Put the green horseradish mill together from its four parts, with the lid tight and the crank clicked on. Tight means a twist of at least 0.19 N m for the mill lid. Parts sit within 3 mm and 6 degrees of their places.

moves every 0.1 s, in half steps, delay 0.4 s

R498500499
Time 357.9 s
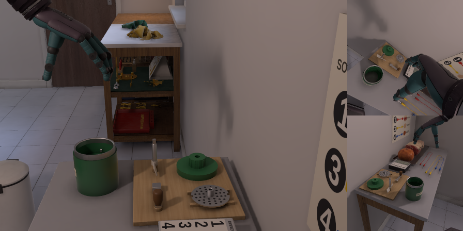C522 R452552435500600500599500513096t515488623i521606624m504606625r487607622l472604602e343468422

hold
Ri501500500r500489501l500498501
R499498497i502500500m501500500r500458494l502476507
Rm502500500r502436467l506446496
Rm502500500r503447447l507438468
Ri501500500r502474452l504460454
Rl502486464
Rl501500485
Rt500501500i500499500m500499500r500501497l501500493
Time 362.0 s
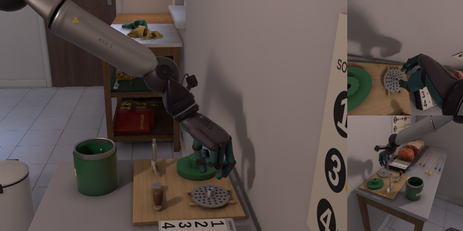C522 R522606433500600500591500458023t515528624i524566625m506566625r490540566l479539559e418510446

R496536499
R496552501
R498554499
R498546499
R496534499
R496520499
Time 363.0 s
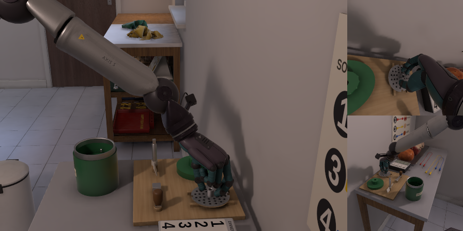C522 R521618433500600500591500458023t515528624i524566625m506566625r490540566l479539559e421516448

hold
Rm500495500
Rt500504500i500496500m500495500
Rt500504500i500496500m500495500
Ri500496500m500495499
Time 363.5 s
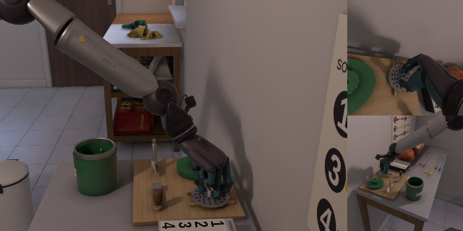C522 R521618433500600500591500458020t515530624i524564625m506564626r490540566l479539559e422516448

Rt500499500i500496500m500494500
Rt500502499i499500500m500498499
Rt501507498i499498499m500497498r500500498l500500499
Rt501513496i499498498m500497497r500500497l500500497
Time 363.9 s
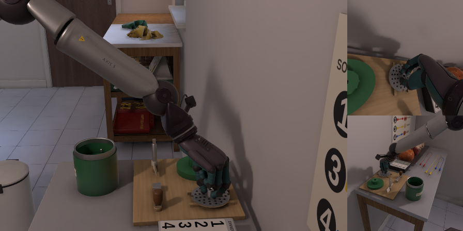C522 R521618433500600500591500458010t515534624i524560625m506558626r490540566l479539559e422516448

R498494499i499496499
R496472499500494500500i499496499m500495498r500500497
R491446501500484500500i499495499r500500497l501501498
R470420506500468500500l501501498
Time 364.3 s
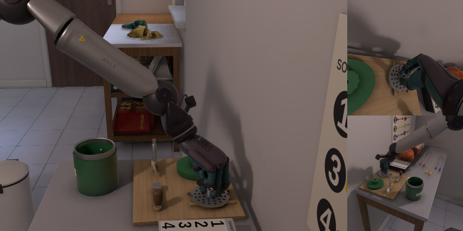C522 R521618433500600500591500458009t515534624i524559625m506557625r490540565l479539559e422516448

R446410515502452501500r500500497l501501498
R420414523502440501500l500500498
R401426528500436500500r500501497l500500498
R388442535500434500500
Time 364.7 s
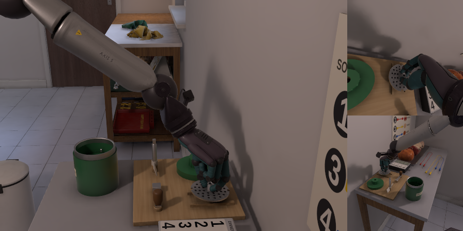C522 R520613434500600500593500463007t515536624i524559625m506557625r490540562l479540556e420513446

R380454538500434500500r500501498l500501498
R378464539502434501500
R375472541502434501500r499501498
R373480540502434501500
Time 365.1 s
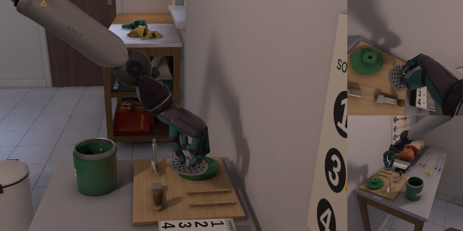C522 R506599437500600500600500497007t515536624i524559625m506557625r490541559l479540553e410495431

R373486540502434501500
R373492540502434501500
R378496539502436501500
R392504534502446501500
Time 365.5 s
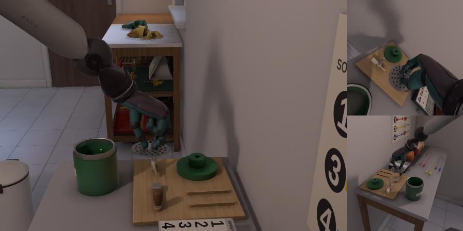C522 R484593444500600499593500537007t515536624i524559625m506557625r490542557l478541552e398485411

R412510528502458501500t499509498r500501499l500501499
R443510518501476503500
hold
hold
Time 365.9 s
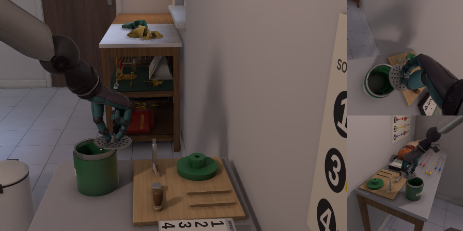C522 R462592451501600499572500570007t515536624i524559625m506557625r490542556l478541551e389484392

hold
R498498499502500501500
hold
hold
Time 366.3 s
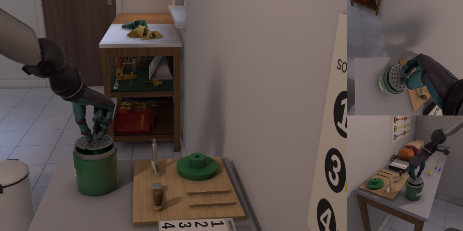C522 R453594454500600499561500579007t515536624i524559625m506557625r490543555l478542551e387487385

R498498499500498500500
R500502500503492499500
R501506498503486499500
R501510498503488499500
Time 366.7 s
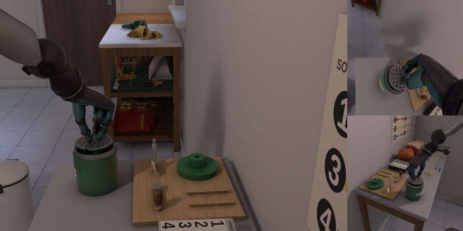C522 R453594454500600500561500579007t515536624i524559625m506557625r490543555l478542551e387487385

R499512497
R498512499
R496512501
R496512501
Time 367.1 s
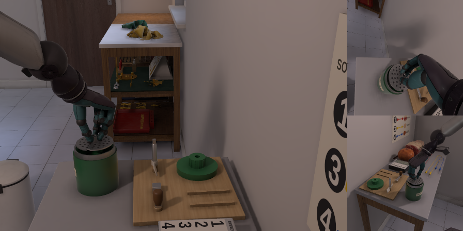C522 R454595454500600501557499582007t515536624i524559625m506557625r490543555l478542551e388489382

R498510499
R498510499
R498512499
R498512499
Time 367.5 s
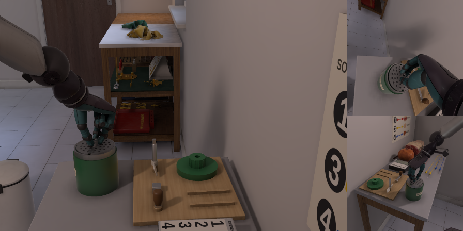C522 R453597454500600502555499583007t515536624i524559625m506557625r490543555l478542551e390492380

R498512499
R498512499
R498512499
R498510499
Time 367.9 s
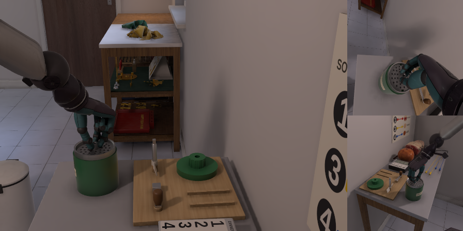C522 R453600454500600501555499583007t515536624i524559625m506557625r490543555l478542551e391492380

R498510499
R498512499
R498512499
R498512499
